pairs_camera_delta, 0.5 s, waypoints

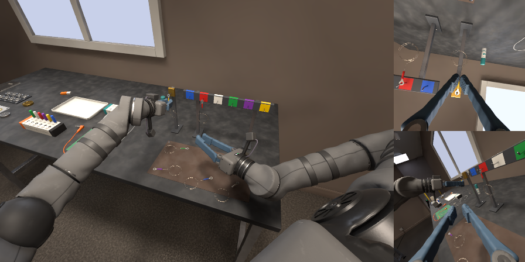R 18 30 626, -68 -44 58, 70 -17 69, 15. L -123 -118 760, 28 -24 93, -95 -20 24, 3. Camera 1437, 0 -77 -64

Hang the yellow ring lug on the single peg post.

R: position x=+0 y=+0 z=+0 rotation rx=+0.1 ry=+0.0 rz=-0.1 | L: position x=+3 y=-4 z=+9 rotation rx=+6.7 ry=+1.4 rz=-1.5 grip=-3
